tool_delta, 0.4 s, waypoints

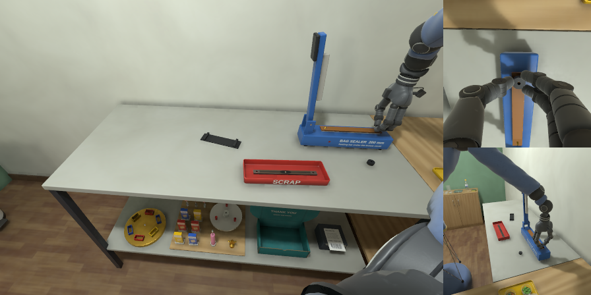R 649 489 709, 0 100 1, -14 1 -99, 13, tips 0 -18 176, 15 16 178, -15 20 178. Camera 590, 0 65 76, 100 1 0

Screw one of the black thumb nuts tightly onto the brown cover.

R501501500500500602487t500510496i500493497m500493498
